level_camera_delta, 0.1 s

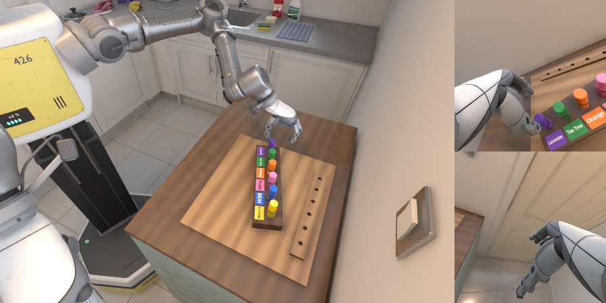R -185 373 80, -1 100 0, 64 0 -77, 104, tips 9 -10 133, 25 112 135, 7 113 135, -11 113 131. L 189 573 605, 1 100 -1, -99 1 12, 66, tips 11 -7 134, 26 -89 135, 7 -89 135, -11 -43 71. Base. Camera 699, 0 73 68, 100 0 0

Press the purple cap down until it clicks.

R497500500500500500500 L490477499500500499517t499507499i500489500m500489500r500500500 B500500500
